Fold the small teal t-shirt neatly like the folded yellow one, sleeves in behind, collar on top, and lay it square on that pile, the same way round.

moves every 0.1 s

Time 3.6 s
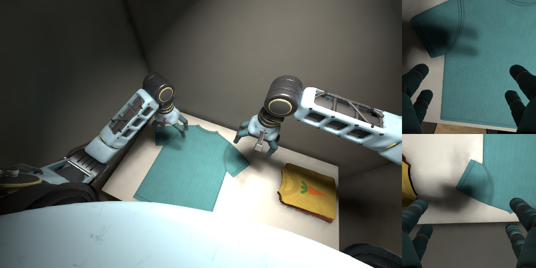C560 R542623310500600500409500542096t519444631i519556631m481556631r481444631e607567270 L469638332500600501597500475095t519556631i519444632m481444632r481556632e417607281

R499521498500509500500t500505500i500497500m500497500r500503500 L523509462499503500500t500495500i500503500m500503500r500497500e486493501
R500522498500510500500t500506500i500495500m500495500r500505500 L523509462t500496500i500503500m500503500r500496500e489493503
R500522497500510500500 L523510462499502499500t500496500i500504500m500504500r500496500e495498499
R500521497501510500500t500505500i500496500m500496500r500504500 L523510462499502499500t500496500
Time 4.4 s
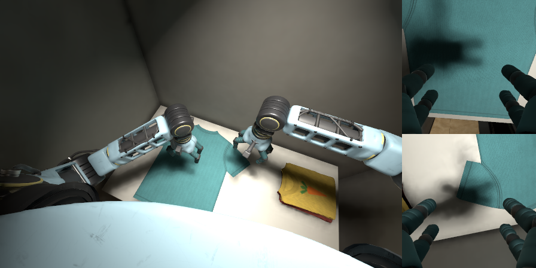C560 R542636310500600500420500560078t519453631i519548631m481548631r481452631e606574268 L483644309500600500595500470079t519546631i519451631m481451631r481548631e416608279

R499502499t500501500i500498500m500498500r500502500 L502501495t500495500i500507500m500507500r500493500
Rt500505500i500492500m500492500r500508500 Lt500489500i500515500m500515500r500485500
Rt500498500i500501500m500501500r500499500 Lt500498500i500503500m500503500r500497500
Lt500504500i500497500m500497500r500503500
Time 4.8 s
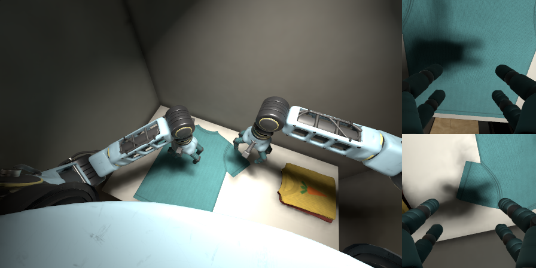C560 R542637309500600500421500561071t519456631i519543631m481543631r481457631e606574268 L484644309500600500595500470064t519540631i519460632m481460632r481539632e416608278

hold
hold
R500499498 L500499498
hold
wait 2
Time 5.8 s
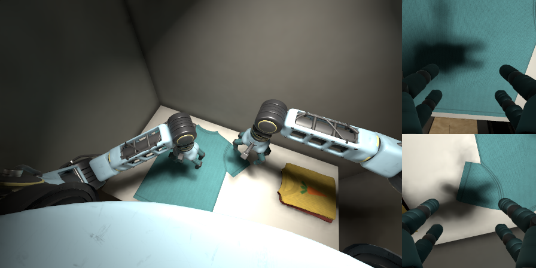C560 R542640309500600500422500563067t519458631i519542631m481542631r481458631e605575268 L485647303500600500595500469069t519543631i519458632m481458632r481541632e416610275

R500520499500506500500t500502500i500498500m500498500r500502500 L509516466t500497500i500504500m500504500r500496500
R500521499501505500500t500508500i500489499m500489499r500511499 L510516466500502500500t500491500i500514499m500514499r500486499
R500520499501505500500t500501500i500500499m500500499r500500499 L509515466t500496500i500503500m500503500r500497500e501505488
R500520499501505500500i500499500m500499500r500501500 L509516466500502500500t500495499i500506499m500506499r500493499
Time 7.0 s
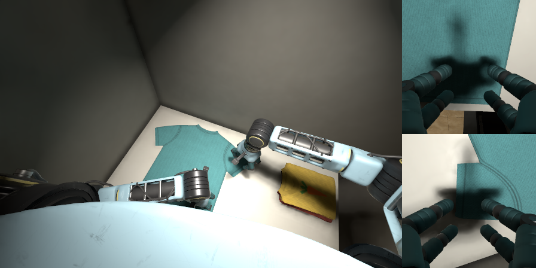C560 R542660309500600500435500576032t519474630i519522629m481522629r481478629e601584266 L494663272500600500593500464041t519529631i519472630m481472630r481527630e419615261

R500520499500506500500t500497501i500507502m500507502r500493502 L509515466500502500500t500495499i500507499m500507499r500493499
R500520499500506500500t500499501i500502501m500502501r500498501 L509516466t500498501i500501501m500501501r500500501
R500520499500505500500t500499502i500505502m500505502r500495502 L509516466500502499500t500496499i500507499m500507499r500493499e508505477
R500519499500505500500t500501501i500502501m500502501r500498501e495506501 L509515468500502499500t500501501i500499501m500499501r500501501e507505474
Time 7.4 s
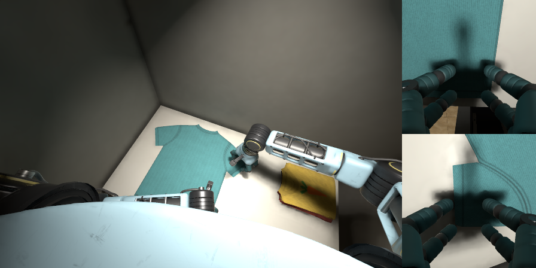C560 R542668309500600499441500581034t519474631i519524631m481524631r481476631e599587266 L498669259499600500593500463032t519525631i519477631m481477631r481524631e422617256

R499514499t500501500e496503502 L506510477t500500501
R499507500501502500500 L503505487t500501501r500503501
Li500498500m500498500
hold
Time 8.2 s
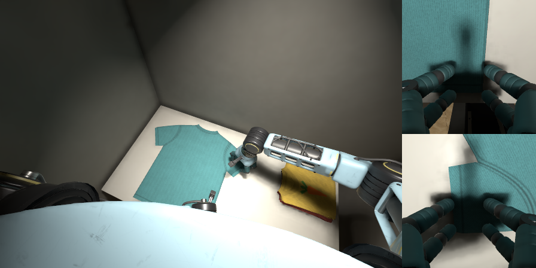C560 R542671310500600500444500583034t519475631i519525631m481525631r481475631e599588266 L500671253500600500592500461034t519525632i519475631m481475631r481524631e423618251

R499506499 L498507499
R499509499 L498509499
R500510499 L498510499
R499511499 L498511499
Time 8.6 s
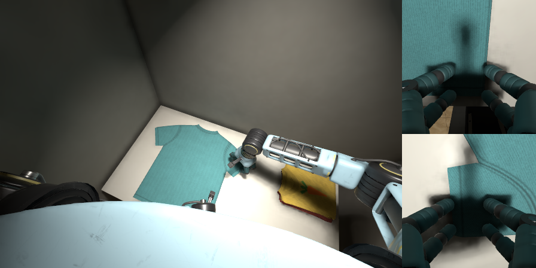C560 R542674309500600500444500583034t519475631i519525631m481525631r481475631e598589266 L499674253500600500592500461034t519525632i519475631m481475631r481525631e423617251

R499510499 L497511499
R499509498 L498510499
R499507499 L498507500
hold
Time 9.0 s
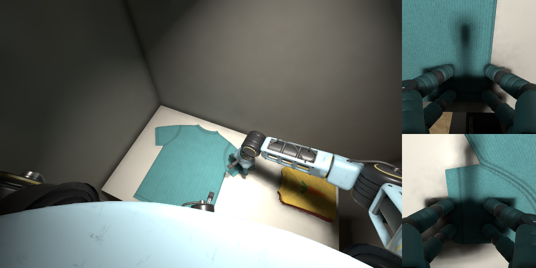C560 R542677309500600500444500583034t519475631i519525631m481525631r481475631e596590266 L499677253500600500592500461034t519525632i519475631m481475631r481525631e423617250

hold
L499501499
hold
Li500499501m500499501
Ri500499500m500499500r500501500 Lt500498499r500498499
Rt500506499i500491498m500491498r500509498 L498501500t500494498i500506499m500506499r500492498
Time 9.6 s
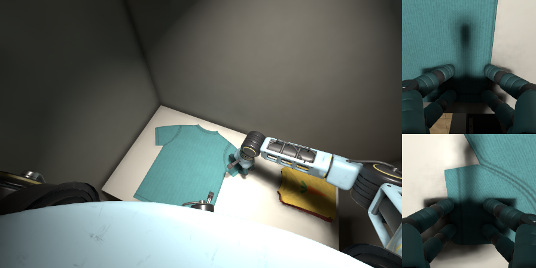C560 R542678310500600500444500583033t519475631i519525631m481525631r481475631e596591266 L499678254500600500592500461032t519524631i519476631m481476631r481524631e422617251

R499501501t500512496i500481494m500481494r500519494 Lt500490497i500513496m500513496r500485496
R498501501t500521493i500470487m500470487r500531487 L497501501t500484495i500524491m500524491r500477491
R498500502t500523491i500467483m500468483r500533483 L497501500t500479492i500531485m500531485r500470485
R498499502t500515494i500479489m500479489r500521489 L497500500i500524488m500524488r500476488
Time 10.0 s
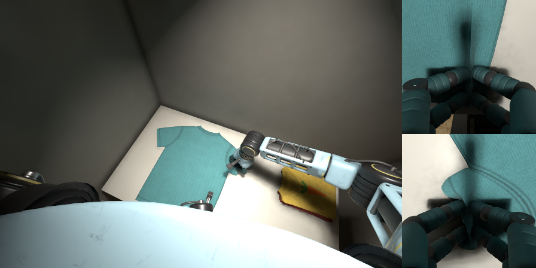C560 R542678310500600500444500583000t519490627i519506625m481508626r481492626e596591266 L498678254500600500592500461000t519510627i519494625m481492626r481507626e422617250

R498499502t500509498i500488496m500485494r500515494 L497500500t500491497i500512495m500515493r500485493
R498499502t500507499i500491497m500487496r500512496 L497499500t500493499i500509497m500512496r500488496
R498500502t500509497i500488495m500485494r500514494 L497500501t500492498i500511496m500514495r500487495
R498500502i500488495 L497500501t500491497m500515494r500486494
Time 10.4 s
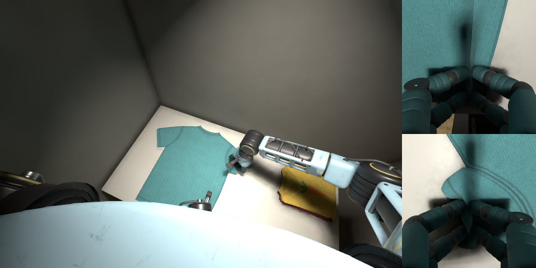C560 R541678311500600500444500583000t519490628i519506627m481508628r481492628e595591267 L497678254500600500592500461000t519509628i519494626m481492628r481507627e421617251

R498500502t500511495i500485493m500482491r500518491 L497500501t500488495i500516492m500519491r500482491
R497500502t500519490i500474484m500472482r500529482 L496500501t500481490i500526483m500529481r500471481
R497500502t500521488i500472481m500470479r500531479 L496500501t500479488i500528481m500530479r500470479
R497500502t500522488i500472480m500469478 L495500501m500531478r500469478
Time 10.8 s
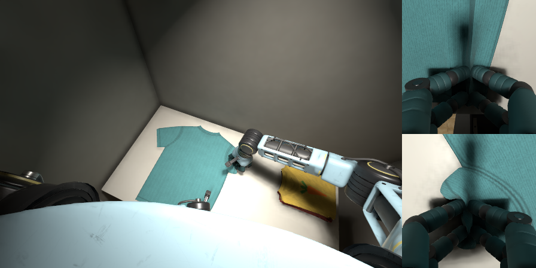C560 R540678312500600500444500583000t519489628i519505627m481508628r481492628e594591268 L496678255500600500592500461000t519509628i519494627m481492628r481507628e420617251

R498500502r500531478
R498500501 L497500500
hold
hold
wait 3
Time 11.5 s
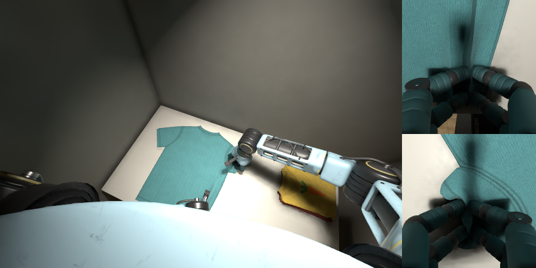C560 R540678312500600500444500583000t519490628i519505627m481508628r481492628e594591268 L495678255500600500592500461000t518509628i519494627m481492628r481507628e419616251

R497492501500498500500 L499498500
R494484502500496500500 L498496500
R490478503500493500500 L497494500
R488477503500492500500 L496493500
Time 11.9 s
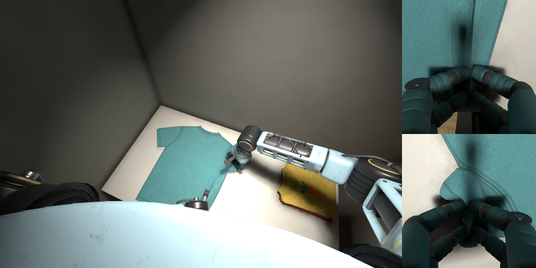C560 R538673313500600500440500580000t519490629i519505627m481508628r481492628e594590269 L495676255500600500592500461000t518509628i519494627m481492628r481507628e419616251

R487477505500490500500 L496492501
R486478505500489500500 L496493501
R484479506500488500500 L496493501
R482480506500487500500 L496493501
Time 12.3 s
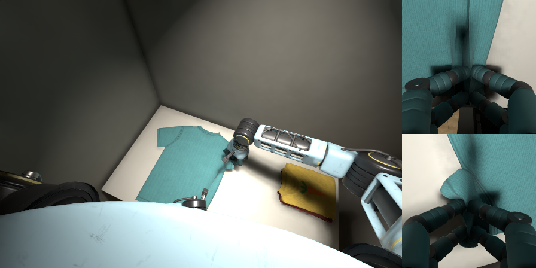C560 R533666315500600500430500572000t519490629i519505627m481508628r481492628e593588272 L493674256500600500592500461000t518509628i519494627m481492628r481507628e417616251

R481482507500486500500 L495494501e496498505
R480483507500485500500 L494494502
R479486508500484500500 L494495502
R478487508500484500500 L494496502
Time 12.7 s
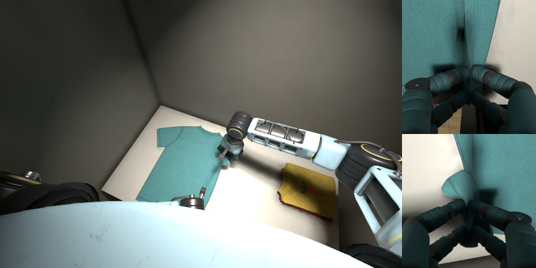C560 R527661318500600500419500558000t519490628i519505627m481508628r481492628e589586276 L492672256500600500592500461000t518509628i519494627m481492628r481507628e416615252

R477490508500483500500 L494496501
R477492508500483500500 L494497501
R477494509500483500500e479494514 L494497501
R476496509500483500500 L494498502
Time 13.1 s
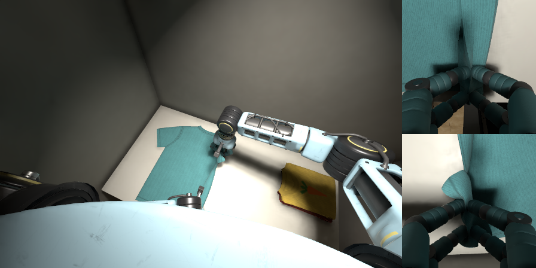C560 R519658321500600500409500541000t519490628i519505627m481508628r481492628e582585280 L490671257500600500592500461000t518509628i519494627m481492628r481507628e414614252

R476499509500482500500 L494499502
R478501508501483500500 L494499502
R485501505501488500500
R492500502
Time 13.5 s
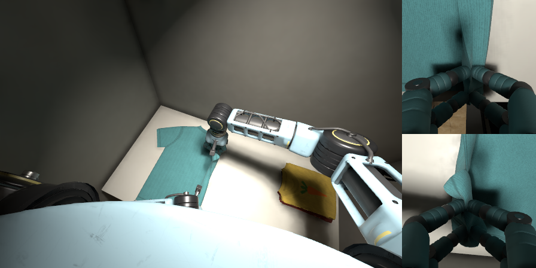C560 R513659323500600500403500526000t519490628i519505627m481508628r481492628e575584284 L488671258500600500592500461000t518509628i519494627m481492628r481507628e412613253

hold
hold
hold
hold
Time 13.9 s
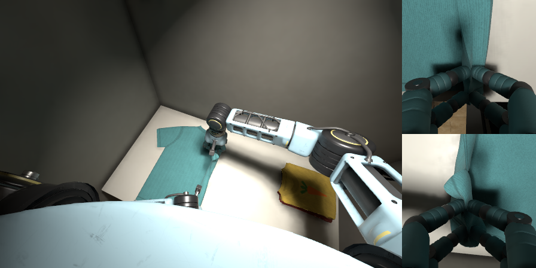C560 R512659324500600500403500524000t519490628i519505627m481508628r481492628e574584284 L488671258500600500592500461000t518509628i519494627m481492628r481507628e412613253

R495502501500496500500 L497499501
R489504503500492500500 L495498502
R485506505500488500500 L494499502
R484507506500488500500 L494500501
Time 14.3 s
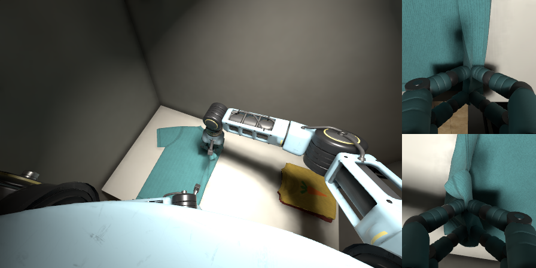C560 R509660325500600500401500515000t519490628i519505627m481508628r481492628e571584285 L487671259500600500592500461000t518509628i519494627m481492628r481507628e411613253

R484508506500488500500 L495501501
R485509505500488500500 L495501501
R486510505500489500500 L496502501
R487511504501489500500 L497502501
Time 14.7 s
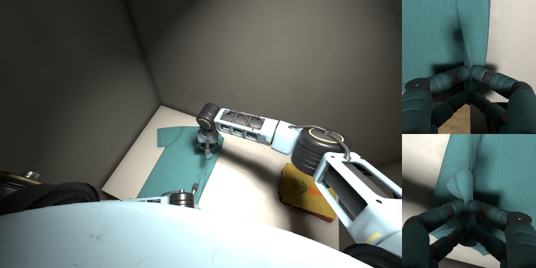C560 R504663327500600499400500502000t519490628i519505627m481508628r481492628e564585286 L485671259500600500592500461000t518509628i519494627m481492628r481507628e409612253

R487512504501490500500 L497503501
R488512504501491501500 L497503500
R489513504500492501500 L497504500
R490514503500492500500 L497504500
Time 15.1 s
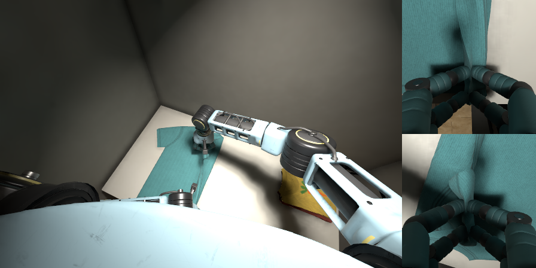C560 R500668329500600499400500492000t519490628i519505627m481508628r481492628e558586285 L484673260500600500592500461000t518509628i519494627m481492628r481507628e408611253

R491515502500492500500 L498504500
R491516502501493500500 L498503500
R493516502501494500500 L498504500
R494515502501495500500 L498504500
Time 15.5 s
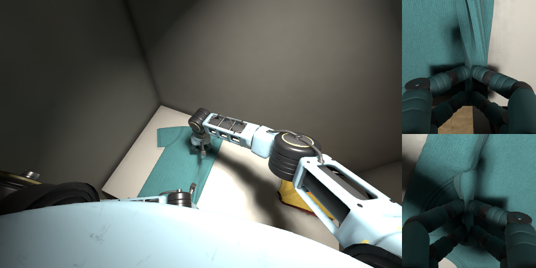C560 R497673330500600499401500484000t519490628i519505627m481508628r481492628e551588284 L483674260500600500592500461000t518509628i519494627m481492628r481507628e408611253

R496510501
R498505500
hold
hold
hold
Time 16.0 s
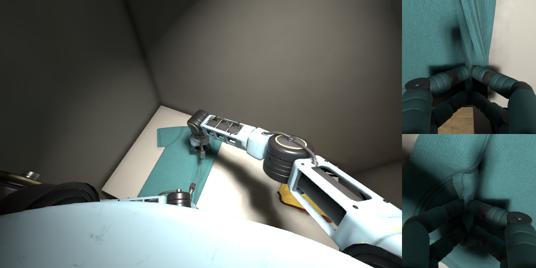C560 R496676330500600500402500482000t519490628i519505627m481508628r481492628e547589283 L483674260500600500592500461000t518509628i519494627m481492628r481507628e407611253

hold
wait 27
R499499499i500472481m500469479 L500500500m500530479
R498499498t500516492i500480488m500477486r500523486 L499500500t500485492i500521488m500523486r500477486
R497499498t500505499i500496499m500493498r500507498 L498500500t500496499i500505499m500507497r500493497
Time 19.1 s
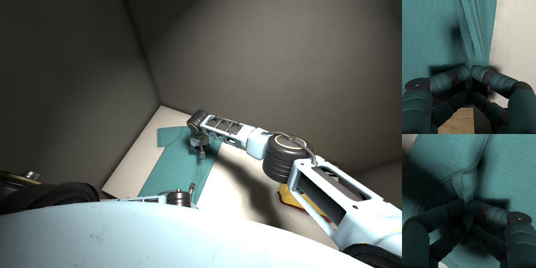C560 R496675330500600500402500482000t519490629i519505627m481508628r481492628e547589283 L483674260500600500592500461000t518509628i519494627m481492628r481507628e407611253

R497499498t500495503i500510504m500507503r500493503 L497500500t500506503i500491504m500493503r500508503
R497499498t500493502i500512504m500510503r500491503 L497499500t500508503i500488504m500490503r500510503
R497499498t500490502i500516504m500514503r500487503 L497499501t500511502i500484504m500486503r500514503
R496499498t500493501i500510502m500509501r500491501 L498499501t500507501i500490502m500491502r500509502
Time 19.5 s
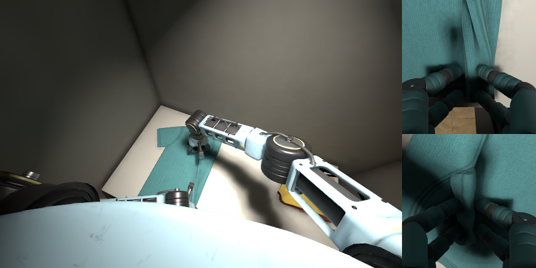C560 R494675330500600500402500482019t519482631i519517631m481517631r481483631e546589283 L481674261500600500592500461019t518518631i519483631m481483631r481517631e406610253

R496498498t500495500i500507500m500507500r500493500 L498500500t500505500i500493501m500493501r500507501
R496498498t500497500 L498500500t500503500r500504500
R497498499t500495500i500505500m500505500r500495500 L497500500t500505500i500495500m500495500r500505500
R497499499
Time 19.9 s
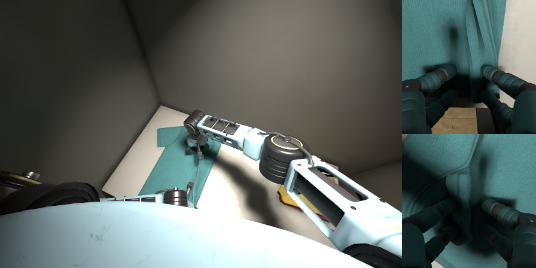C560 R493675330500600500402500482028t519478631i519522631m481522631r481478631e545588283 L481674261500600500592500461028t518522631i519478631m481478632r481522631e405610254

R497499499 L498500500
R498499498
hold
L500499499
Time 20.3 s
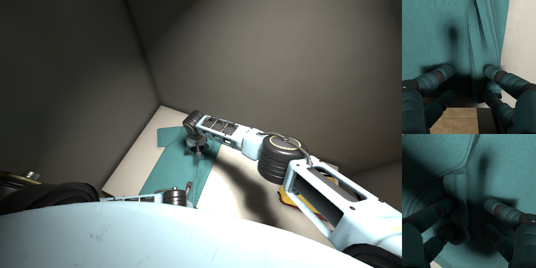C560 R492675330500600500402500482034t519475631i519525631m481525631r481476631e544588283 L480674262500600500592500461034t518525631i519475631m481475631r481525631e405609254

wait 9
R502499499 L501500499 B500500501
R504499499500501500500 L502500499 B500500503
R506499499 L503500499500501500500 B500501505
R507500499500502500500 L503500500500502500500 B500501507
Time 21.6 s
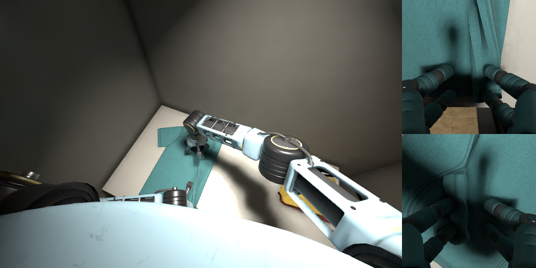C560 R493675330500600500402500482034t519475631i519525631m481525631r481476631e545588283 L480674262500600500592500461034t518525631i519475631m481475631r481525631e405609254

R508500499 L504500500 B500501508
R509499498500502500500 L504500500500502500500 B500501509
R512499498500503500500 L506499499500503500500 B501501511
R514499498500503500500 L506499499500503500500 B501501512
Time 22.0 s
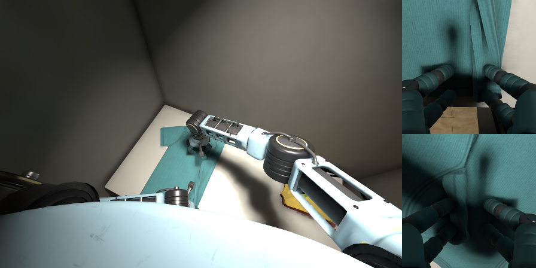C560 R496675329500600500401500485034t519475631i519525631m481525631r481476631e548589283 L481674262500600499591500459034t518525631i519475631m481475631r481525631e406610254

R515500498500503501500 L507500500500503500500 B501501514
R516500497500504501500e519499503 L508500500501504500500e507504506 B500501515
R517500496500504500500 L508500499501504500500 B501501517
R519499496500504500500 L508499499500504500500 B501502517
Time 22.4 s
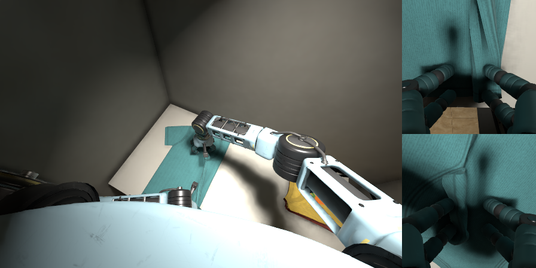C560 R500675329500600500401500488034t519475631i519525631m481525631r481476631e554589284 L483674262500600500590500455034t518525631i519475631m481475631r481525631e408611255

R520499496500504500500 L509499499500504500500 B501502519
R521499497500505500500 L509500500500505500500 B500502520
R522499495500505500500 L510500499500506500500 B501502521
R523499495500506500500 L510500499500506500500 B501502521
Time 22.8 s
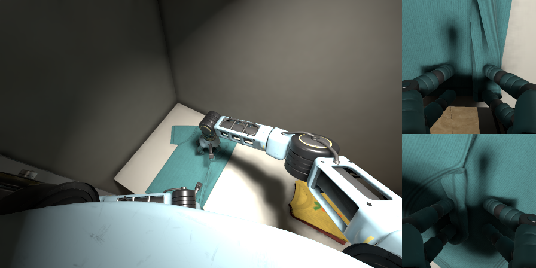C560 R507675328500600500400500494034t519475631i519525631m481525631r481476631e562589284 L486674262500600500587500450034t518525631i519475631m481475631r481525631e411612256

R524500494500506500500 L511500499500505500500 B501502522
R524500494499506500500 L511500499500505500500 B501502524
R525500493499506500500 L511499498500506500500 B501502524
R525500493500506500500 L511499498500506500500 B501502525
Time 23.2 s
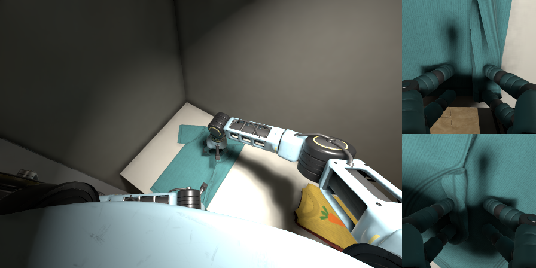C560 R515675326500600500400500501034t519475631i519525631m481525631r481476631e570589282 L490674262500600500583500445034t518525631i519475631m481475631r481525631e414614257

R525500492500506500500 L512500498500506500500 B501503525
R525499492500506500500 L513500498500506500500 B501503526
R525499491500506500500 L512500498500507500500 B501503525
R526499491500506500500e524495493 L511499497500507500500 B501502525
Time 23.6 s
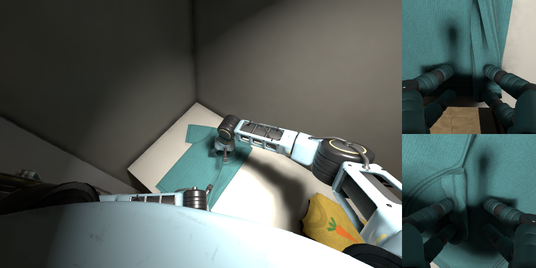C560 R523675324500600500400500508034t519475631i519525631m481525631r481476631e578589280 L494674262500600500579500439034t518525631i519475631m481475631r481525631e418615258

R526500490500506500500 L511499497500507500500 B501502526
R526500490500507500500 L512500497500506500500 B501502526
R525500489499507500500 L512500497500506500500 B501503526
R524500489499507500500 L511500497500506500500 B501503525
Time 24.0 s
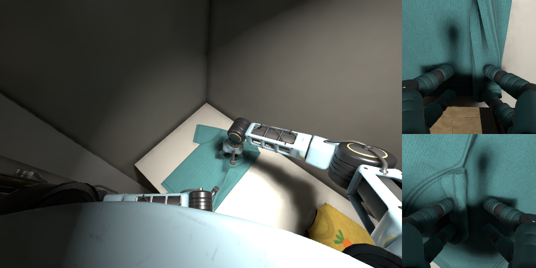C560 R532675321500600500401500516034t519475631i519525631m481525631r481476631e586587277 L498674261500600500574500433034t518525631i519475631m481475631r481525631e421616259

R523499489500506500500 L511499496500506500500 B501502525
R523500488500506499500 L510500496500506499500 B501502524
R523500488500506499500 L511499496500506499500e510502506 B501502524
R522500488500506500500 L510500496501506500500e510501506 B501502523
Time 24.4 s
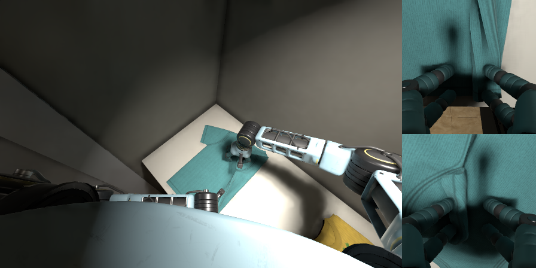C560 R540675317500600500403500523034t519475631i519525631m481525631r481476631e592586273 L501674260500600499569500428034t518525631i519475631m481475631r481525631e425617260

R520499488500505500500 L510500496500506500500 B501502522
R519499488500505500500 L509500496500505500500 B501502521
R519499488499505500500 L509500496500505500500 B501502521
R518500489499505500500 L508499496500505500500 B501502520
